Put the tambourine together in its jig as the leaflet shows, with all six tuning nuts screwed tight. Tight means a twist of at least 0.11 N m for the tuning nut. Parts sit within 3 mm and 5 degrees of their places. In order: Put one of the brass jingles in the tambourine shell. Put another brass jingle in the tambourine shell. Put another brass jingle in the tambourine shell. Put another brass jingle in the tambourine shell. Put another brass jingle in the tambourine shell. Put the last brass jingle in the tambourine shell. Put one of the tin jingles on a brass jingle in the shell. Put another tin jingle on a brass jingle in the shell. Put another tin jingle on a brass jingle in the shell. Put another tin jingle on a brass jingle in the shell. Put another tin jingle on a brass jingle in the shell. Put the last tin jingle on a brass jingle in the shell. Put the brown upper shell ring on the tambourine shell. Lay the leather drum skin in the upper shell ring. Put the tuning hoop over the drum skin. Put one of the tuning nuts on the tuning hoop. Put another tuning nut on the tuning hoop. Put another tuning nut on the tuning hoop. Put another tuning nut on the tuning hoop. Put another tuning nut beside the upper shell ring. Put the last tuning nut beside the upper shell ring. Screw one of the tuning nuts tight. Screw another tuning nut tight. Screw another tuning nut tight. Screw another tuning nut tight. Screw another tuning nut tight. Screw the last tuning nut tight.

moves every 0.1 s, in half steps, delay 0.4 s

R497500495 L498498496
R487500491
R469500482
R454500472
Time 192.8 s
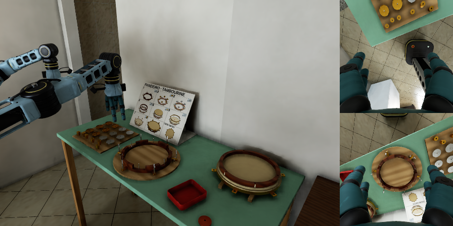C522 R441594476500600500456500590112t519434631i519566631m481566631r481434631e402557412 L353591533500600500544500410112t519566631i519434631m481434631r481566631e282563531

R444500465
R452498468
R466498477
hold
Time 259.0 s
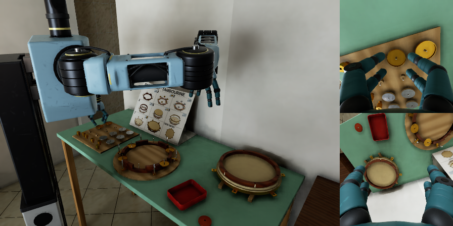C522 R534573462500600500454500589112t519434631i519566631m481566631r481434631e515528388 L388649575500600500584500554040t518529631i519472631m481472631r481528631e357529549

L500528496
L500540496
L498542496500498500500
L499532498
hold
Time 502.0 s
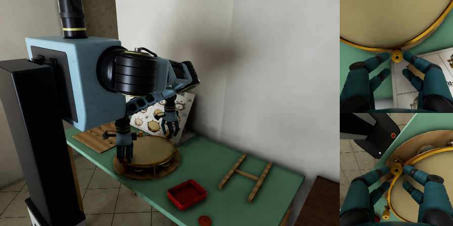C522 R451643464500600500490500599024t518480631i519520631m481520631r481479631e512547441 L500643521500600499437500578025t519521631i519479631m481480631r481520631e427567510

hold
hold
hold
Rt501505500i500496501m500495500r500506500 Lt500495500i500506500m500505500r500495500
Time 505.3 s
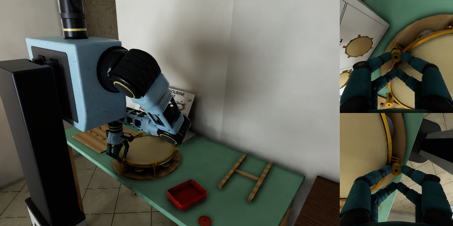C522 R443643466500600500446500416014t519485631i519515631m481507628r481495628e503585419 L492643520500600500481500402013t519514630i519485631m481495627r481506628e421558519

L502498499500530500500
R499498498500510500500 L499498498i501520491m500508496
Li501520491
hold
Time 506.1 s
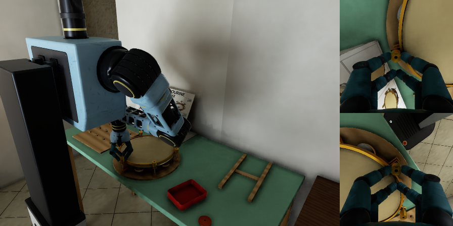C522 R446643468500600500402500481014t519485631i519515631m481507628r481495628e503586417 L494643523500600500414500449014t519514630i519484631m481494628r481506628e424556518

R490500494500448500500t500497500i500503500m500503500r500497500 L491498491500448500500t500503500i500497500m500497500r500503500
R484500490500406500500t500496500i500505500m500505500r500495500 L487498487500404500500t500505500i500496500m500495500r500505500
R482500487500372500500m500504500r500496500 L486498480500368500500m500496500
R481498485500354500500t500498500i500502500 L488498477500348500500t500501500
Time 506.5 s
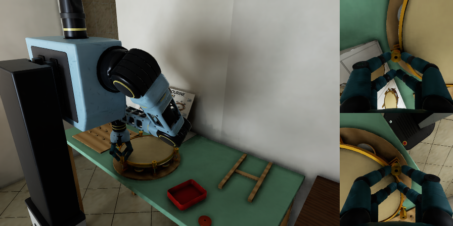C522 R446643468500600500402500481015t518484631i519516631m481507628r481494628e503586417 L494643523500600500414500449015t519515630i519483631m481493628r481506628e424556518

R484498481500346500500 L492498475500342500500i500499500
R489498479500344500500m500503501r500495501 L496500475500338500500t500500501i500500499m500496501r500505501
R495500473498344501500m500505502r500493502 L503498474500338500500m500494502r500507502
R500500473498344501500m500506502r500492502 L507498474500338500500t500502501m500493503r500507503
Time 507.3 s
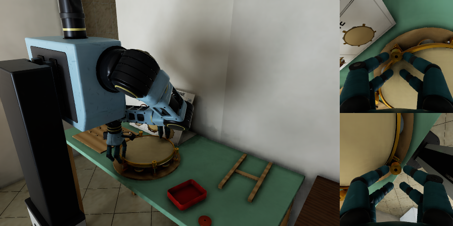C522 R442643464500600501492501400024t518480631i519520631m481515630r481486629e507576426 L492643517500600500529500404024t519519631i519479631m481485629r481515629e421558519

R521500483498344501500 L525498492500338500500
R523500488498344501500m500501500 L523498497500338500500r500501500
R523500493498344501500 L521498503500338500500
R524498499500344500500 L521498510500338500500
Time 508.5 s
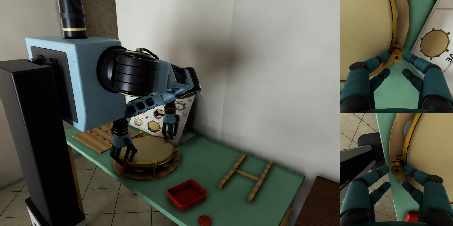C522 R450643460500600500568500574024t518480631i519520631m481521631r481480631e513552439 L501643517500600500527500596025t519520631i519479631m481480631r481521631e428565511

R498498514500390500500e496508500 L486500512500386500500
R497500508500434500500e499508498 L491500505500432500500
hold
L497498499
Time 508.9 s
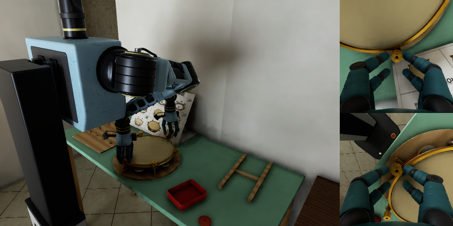C522 R451643463500600500492500600024t518480631i519520631m481521631r481480631e512547441 L500643521500600500445500583025t519520631i519479631m481480631r481521631e428566510

hold
hold
Rt500505500i500495500m500495500r500504500 L501498497500502500500t500495500i500506500m500505500r500496500
R501498497502502499500 L501498497
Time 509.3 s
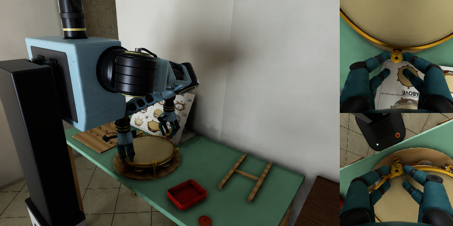C522 R451644465500600499455500589024t518480631i519520631m481521631r481480631e511548441 L499644522500600500417500556025t519520631i519479631m481480631r481521631e426568510

R501498497502504499500i500495500m500495500r500504500 L501498497500504500500t500495500i500506500m500505500r500496500
R500498496500512500500i500500499m500495500r500504500 L501498497502512499500t499500500i500502500m500504500r500496501
R502500490500550500500t500504499i500492498m500494498r500505499 L504498491502550499500t500498500i500503499m500501500r500499500
R503500483500592500500t500512495i500480492m500483492r500516493 L511498486502596499500t500491497i500514495m500512496r500489496
R502500477500628500500t500519491i500470485m500474485r500525486 L512500478500632500500t500483493i500524489m500521490r500480490
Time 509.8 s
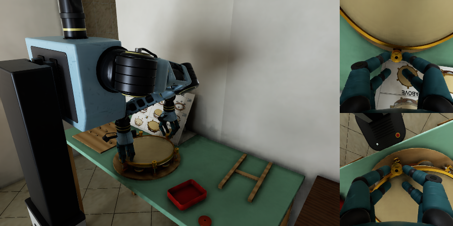C522 R451643465500600500455500589019t518483631i519518631m481518631r481482631e511549441 L499643523500600500417500555019t519517631i519482632m481483631r481518631e426568510

R500500473500646500500m500478487 L511498477500652500500t500481491i500527486m500524487r500477488
R495498471500654500500t500518492i500473486m500484491r500516491 L506498472500658500500t500484493i500524488m500514492r500486493
R489498474500656500500t500517493m500485492r500515492 L501498470502662499500i500522490m500511495r500489495
R484498477500656500500i500474487 L495498471502662499500t499486494m500510495r500490495
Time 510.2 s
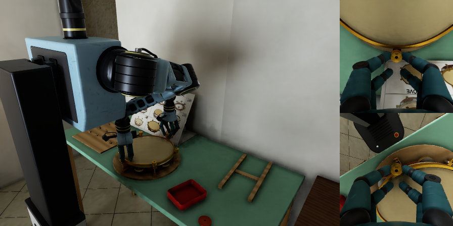C522 R451643464500600500474500596015t518484631i519516631m481510629r481489630e512550440 L500643522500600500429500571017t519517632i519484632m481487631r481515631e426568510

R481500480500656500500m500486493e503560465 L490498471502662499500t499486495i500521491m500509496r500491496
R478500484500656500500t501516493r500514493 L485498474500662500500i500520491
R476500488502656499500i500475488m500487493 L482498478500662500500t500487495m500508496
R474500493502656499500t501515494i500476489m500488494r500513494 L478498482501662502500i500519492r500492497
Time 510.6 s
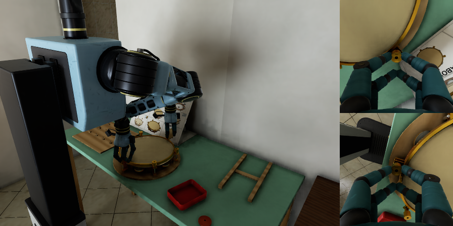C522 R451643461500600500549500587013t518486630i519515631m481505627r481494627e515556436 L501644519500600500503500600014t519515631i519485631m481496627r481507627e428566510

R475500499502658499500t500514494i500477489r500512494 L476498488500660500500t500487495i500518492m500507496r500493497
R475500504500658500500m500489494 L474498493500660500500i500518493m500507497
R478500509500658500500 L474498497500662500500t499488496i500517493m500506497r500494497
R481498512500656500500t500513495i500478490m500490495r500511495 L475498504500662500500
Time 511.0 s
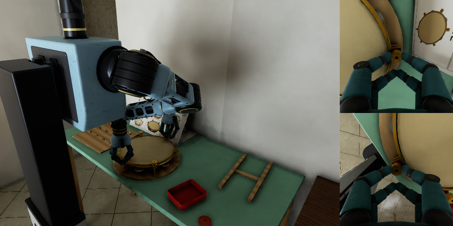C522 R448644459500600499597500523013t519486630i519515631m481505627r481494627e515565431 L499644515501600500578500563014t519516631i519485631m481495628r481507627e426564512

R485500514502656499500 L475498508500662500500
R488500517502656499500 L479498513500662500500t500489496i500517493m500505497r500495498
R494500519502656499500 L483498515500662500500t500490496i500516494m500504498r500496498
R499500521500658500500t500513495i500480491m500491495r500510495 L488498520500662500500i500515494
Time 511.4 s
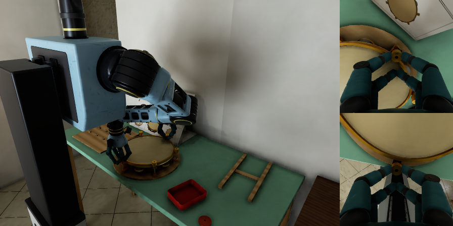C522 R444644460500600500582500443013t519486630i519515631m481505627r481494628e511573427 L496644514500600500599500483014t519515631i519485631m481495628r481507628e423562515

R504500521500658500500r500509495 L493498521502662499500t500491497r500497499
R509500518500658500500i500481492m500492496e474532471 L498498523502662499500m500504498
R513500516502656499500t500512495e485518483 L505498522502662499500
R517500512501656497500r500508496e495508489 L510498520500662500500
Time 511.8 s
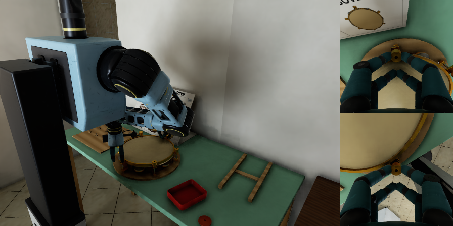C522 R442644463500600500514500401014t519485630i519515631m481505627r481494628e506581422 L493644516500600500552500414014t519515631i519485631m481495628r481507628e421560518

R518500509501648497500e504502496 L513498516500654500500
R515500504500612500500e505500497 L512498510500614500500i500514495m500503499r500497499
Rt500513495r500509495 L506498504502568499500
R504498498 Lt500492497
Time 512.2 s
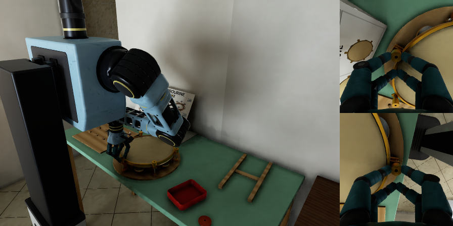C522 R443644466500600500436499423014t518485631i519515631m481505627r481494628e502586417 L492644520500600500469500405014t519515631i519484632m481495628r481508628e422558519

Lt500493498i500512496m500501500r500499500
Lt500496499i500509497m500498501r500503501
Li500508497m500497501
Rt500510497i500485494m500493497r500507497 Lt500497499i500507498m500498500r500502500
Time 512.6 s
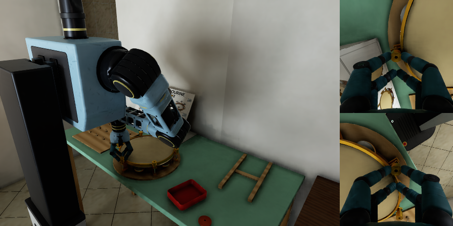C522 R446644468500600500403500477014t518485631i519515631m481505627r481494628e502586417 L494644523500600499417500445014t519515631i519484632m481494628r481508628e424557518

R498500496500498500500t500503499i500495498m500498499r500502499 L498498496501498502500t500499500i500502500m500501500r500499500
R496500497500488500500t500499500i500501500m500501500r500499500 L498498496500488500500t500501500i500499500m500501500r500499500
R491500496500450500500t500497500i500503500m500503500r500497500 L494498492500450500500t500503500i500497500m500498500r500502500
R485500492502406499500t500496500i500505500m500504500r500496500 L488500486500406500500t500505499i500495499m500495500r500505500
R482498487502372499500i500504500m500504500 L486500480500370500500t500506499i500495499m500490501r500508501
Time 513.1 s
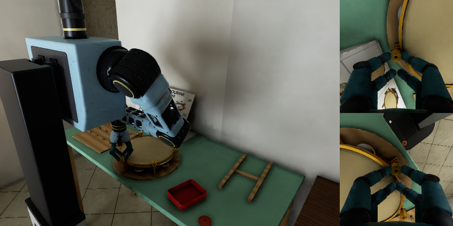C522 R446644468500600500402500482014t518485631i519515631m481505627r481494628e503586417 L494644523500600500414500449015t519515631i519484632m481492629r481510629e424557518

R482498482500354500500 L486500478500352500500t500503500i500498499m500490502r500508502
R485498479498348501500i500501500m500506501r500496501 L492498475500346500500m500491502r500507502
R488500477498344501500m500507502r500494502 L496498475500342500500
R495500476500344500500m500508502r500493502 L503498474500342500500t499499500i500501500
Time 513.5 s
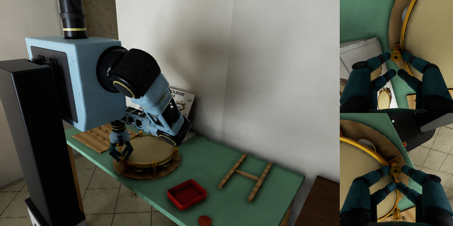C522 R445644467500600500407500463020t518481631i519518631m481508628r481491628e503585418 L493644522500600500426500433021t519518631i519481632m481491629r481511629e423557518

R500500473500344500500t501500500m500506502r500494502 L506498472498342501500
R504498473500344500500m500505502r500495502 L512498474500342500500m500499500r500501500
R509498473498344501500 L516498478500342500500
R512498476498344501500 L518500482500342500500
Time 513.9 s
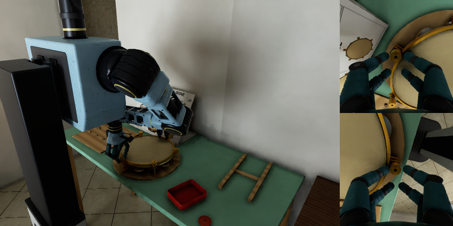C522 R442644465500600500461500408024t518480631i519520631m481513628r481487629e506579424 L492644519500600500496500400026t519521631i519479631m481481631r481519631e422558519

R517500480498344501500 L521498487500342500500
R521500483500344500500r500499500 L522498491500342500500
R523500488500344500500 L523498497500342500500
R525498492500344500500 L523498502500342500500
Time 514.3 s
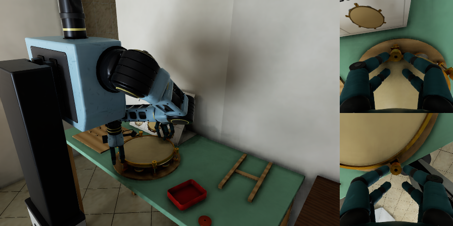C522 R442644461500600501541501409024t519480631i519520631m481519631r481481631e510571429 L493644515500600500571500430025t518520631i519479631m481480631r481520631e422560517

R526498498499344498500 L521500507500342500500
R524498503499344498500 L520500512500342500500
R522498509500344500500 L516500514500342500500
R520500512500344500500 L512498519500342500500
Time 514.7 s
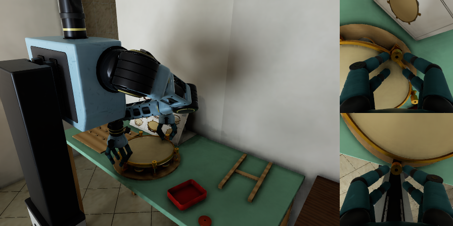C522 R445644459500600500595501469024t519480631i519520631m481520631r481480631e513563434 L497644514500600499600500506025t518520631i519479631m481480631r481520631e425563514

R517500516500344500500 L508498521500342500500
R512500519500344500500 L502498521500342500500
R507498523500344500500e492480511 L497498521501342502500
R503498523499344498500e494494505 L493498521500342500500
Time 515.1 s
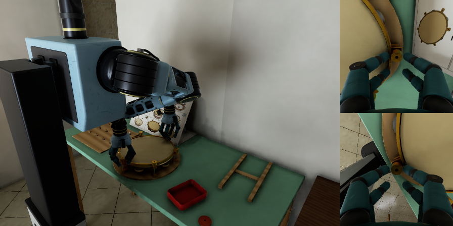C522 R449644459500600500587500549024t519480631i519520631m481520631r481479631e513554438 L500644516500600499562500578025t518520631i519479631m481480631r481520631e427564511

R497498521499352498500e498514496 L488498520500348500500
R498500514500390500500 L488500513500388500500
R497500508500434500500 L492498506500434500500
hold
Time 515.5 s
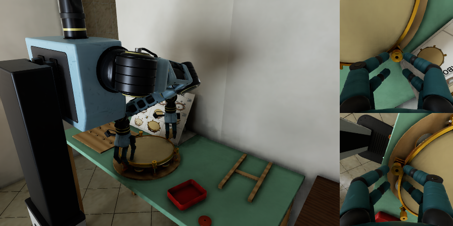C522 R451644462500600500523500597024t519480631i519520631m481520631r481479631e512547441 L501644519500600500484500599025t518520631i519479631m481480631r481520631e428566510

hold
hold
hold
Rt500505500i500495500m500495500r500505500 Lt500495500i500505500m500505500r500495500
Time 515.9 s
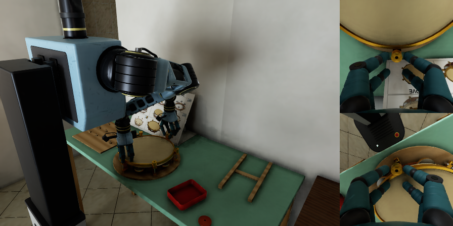C522 R451644465500600500459500591024t519480631i519520631m481520631r481479631e511549441 L500644522500600500426500568025t518520631i519479631m481480631r481520631e427567510

R499500498500502500500 L499498498500502500500
R499500498500504500500i500495500m500495500r500505500 Lt500495500i500505500
R500498496500512500500t500501500i500499500m500499500r500501500 L500498496500510500500t500499500
R502498490500548500500t500508497i500487495m500489495r500512495 L504500491502546499500t500492497i500513495m500511496r500489496
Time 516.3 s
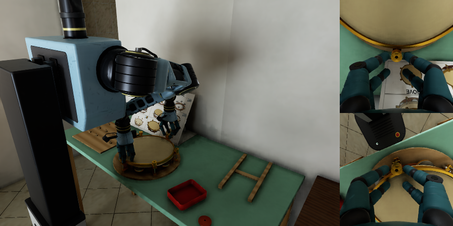C522 R451644465500600500455500589024t519480631i519520631m481520631r481479631e511549441 L499644522500600500424500565025t518520631i519479631m481480631r481520631e427567510

R503500483500590500500t500516493i500476489m500478489r500522489 L508500485502586499500t500485493i500524489m500521490r500479490
R502500477500624500500t500520491i500470484m500473485r500527485 L510500479502620499500t500480490i500529484m500526485r500474485
R498500474500642500500t500518491i500472485m500481489r500519489 L508498476500636500500t500482492i500527486m500518490r500482490
R494498474500650500500t500518492m500484491r500516491 L504498473500644500500t500482492
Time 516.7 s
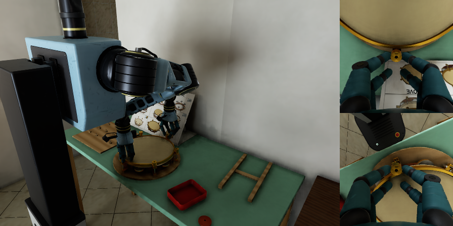C522 R451644465500600500458500591018t519483631i519517632m481515631r481484631e511549441 L499644522500600500425500567018t518517632i519482632m481485631r481515631e427567510

R489498474500652500500t500517493i500473486m500485492r500516492 L500498473500646500500
R486498478502652499500r500515492 L495498473502646499500
R481500480502652499500t500516493i500474487 L492496475502646499500
R478500484500652500500m500486492r500514492e498560465 L486498476500646500500
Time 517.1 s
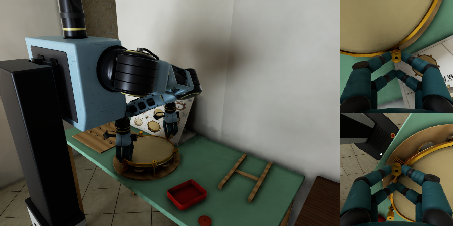C522 R451644462500600500519500598013t519486630i519515631m481505627r481494627e514553438 L501644520500600500476500597013t518515630i519485630m481495627r481505627e428566510

R476500488500654500500t500515494i500475488m500486493r500514493 L483498479501646502500t500483493i500526487m500515492r500485492
R476498492500654500500i500476488m500487493r500513493 L480498483501644502500
R476498497502654499500 L478498487500644500500
R477500503502652499500i500477489m500487494r500512494 L475498490500644500500
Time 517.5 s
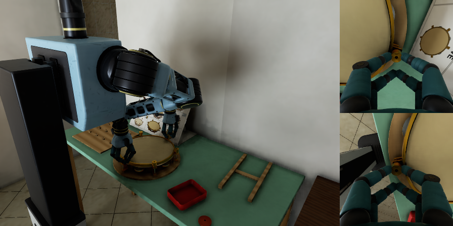C522 R449644459500600500584500554013t519486630i519515631m481505627r481495627e515560434 L500644516501600500551500586013t518515630i519485630m481495627r481505627e428565511

R477500507502652499500t500514494m500488494 L475498495500646500500
R481500512500652500500 L475498499500646500500
R483500515500652500500 L478498505500646500500
R488500517500654500500i500478490m500489494r500511494 L479498508500646500500i500525488m500514493r500486493
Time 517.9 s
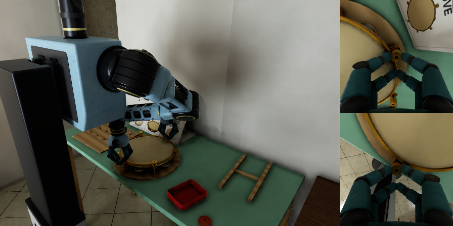C522 R446644459500600500597500476013t519486630i519515631m481505627r481494627e513569429 L498644514500600500596500527013t519515630i519485630m481495627r481505627e426563513

R491500518502654499500t500513495 L481498512500646500500
R496500520502654499500r500511495 L485498514500646500500
R500500518502646499500i500479491m500490495e464544464 L488498515500638500500t500484494i500525488m500513493r500487493
R502500513502608499500 L491498513500602500500t500485494i500524488
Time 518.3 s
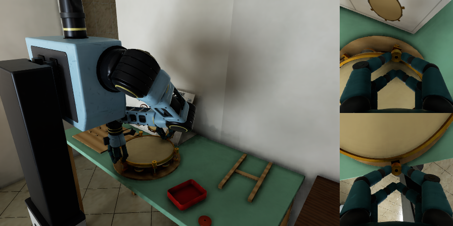C522 R443644461500600499551500414013t519485630i519515631m481505627r481494627e509577424 L494644515500600500588500452013t519515630i519485630m481495627r481505627e423561516

L495498507500562500500t500486495i501523489m500512494r500488494
Lm500511494r500489494
R499500498500510500500t500513495i500481491m500491495r500509495 Lt499487495i501521490m500510495r500490495
Li501521491r500491495
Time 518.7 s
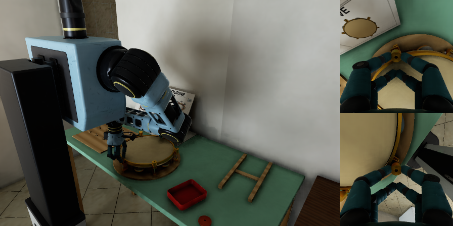C522 R442644465500600500474500404014t519485630i519515631m481505627r481494628e504584419 L492644517500600500531500405013t519514630i519485631m481494627r481505627e422559518

Ri499482492m500491496 Lt499488495i501520491m500509495
R499498498500504500500t500512495 L499498498500506500500i501519492m500508496r500492496
R501498502500532500500e497502499 L499498503502532499500t499489496i501519492
R504500504500566500500e497502499 L499498507502564499500i501519492
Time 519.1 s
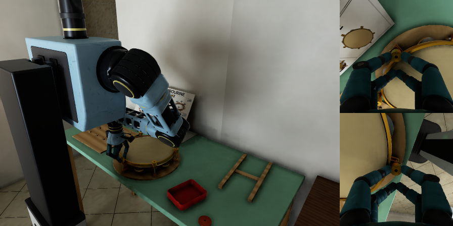C522 R443644465500600500455500410014t518485631i519515631m481506628r481494628e502586417 L492644518500600499513499401013t519514631i519485631m481494627r481506627e422558519

R508500507500590500500e501498502 L501498511502588499500i501519492r500493496
R509500509500600500500e503498501 L502498513500598500500i501518492m500507496
R511498508500598500500e501502497 L505498513500596500500i501518492
R512498505500592500500t501513495i499481491m500490495r500510495e504498500 L505498511500592500500i501518492
